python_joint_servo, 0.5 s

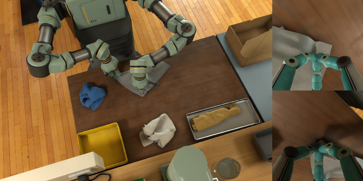R joints 101 17 -110 129 100 -76 40, 354 -8 835, 9 15 -99, -10 99 14, 1, tips 0 -7 145, 5 7 145, -6 7 145. L joints 85 29 -89 103 119 -108 -80, 483 106 829, 0 0 -100, 99 -15 0, 0, tips 0 5 144, 6 -5 145, -6 -6 145. Torso joints 281. Base. Camera 1003 17 1953, -42 5 -91, 27 96 -7
right.servo_j([1.766, 0.302, -1.921, 2.259, 1.751, -1.330, 0.696])
right.gripper.move(0.001)
right.move_thumb(0.000, -0.007, 0.145)
right.move_index(0.005, 0.007, 0.145)
right.move_middle(-0.006, 0.007, 0.145)
left.servo_j([1.476, 0.501, -1.556, 1.794, 2.084, -1.890, -1.394])
left.gripper.move(0.000)
left.move_thumb(0.000, 0.005, 0.144)
left.move_index(0.006, -0.005, 0.145)
left.move_middle(-0.006, -0.006, 0.145)
torso.move(0.281)
base.move(0.000, 0.000, 0.000)

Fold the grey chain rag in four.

right.gripper.move(0.000)
right.move_thumb(0.000, 0.004, 0.139)
right.move_index(0.002, 0.001, 0.143)
right.move_middle(-0.002, 0.001, 0.143)
left.servo_j([1.504, 0.519, -1.561, 1.837, 2.114, -1.896, -1.367])
left.move_thumb(0.000, -0.004, 0.138)
left.move_index(0.002, -0.002, 0.142)
left.move_middle(-0.002, -0.001, 0.143)
